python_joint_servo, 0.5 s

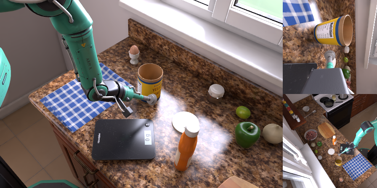R joints -26 50 33 92 -1 -46 -90, 558 253 76, 69 36 -63, 56 29 78, 40. Torso joints 947. Camera 477 -347 769, 4 67 -74, 100 -4 2
arm.servo_j([-0.462, 0.878, 0.567, 1.609, -0.016, -0.805, -1.564])
arm.gripper.move(0.040)
torso.move(0.947)

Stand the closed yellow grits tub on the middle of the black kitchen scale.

arm.servo_j([-0.380, 0.952, 0.338, 1.395, -0.041, -0.065, -1.532])
